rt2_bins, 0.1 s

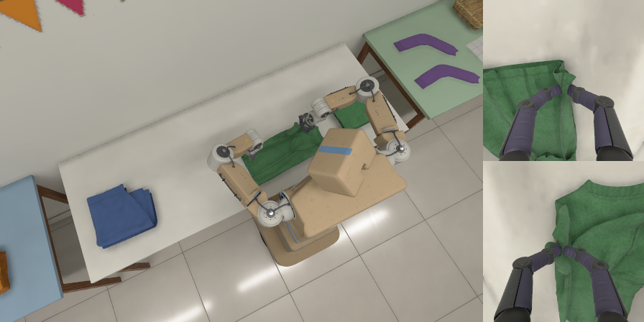R 417 -154 78, 27 0 -96, -96 0 -27, 0, tips 0 -10 144, 0 6 143. L 414 179 52, 24 0 -97, 97 0 24, 0, tips 0 10 144, 0 -7 143. Base. Camera -81 423 1512, 30 -12 -94, -43 -90 -2

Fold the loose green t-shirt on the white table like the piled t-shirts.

0 125 128 125 128 125 128 255 128 128 128 128 128 128 126 128 126 128 126 128 255 128 128 128 128 128 128 128 128 128
